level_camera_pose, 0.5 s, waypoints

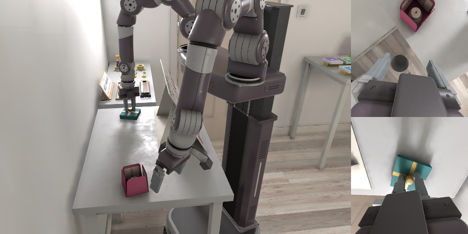R -223 626 1250, 0 100 -1, -93 0 -37, 27. L -21 545 640, -24 95 18, 62 0 78, 94. Base. Camera 663, 0 47 88, 100 -1 0
R444657562500600499407500463027 L495636410476595518562500578094 B500500500

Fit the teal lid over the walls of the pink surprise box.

R444657563500600499407500463021
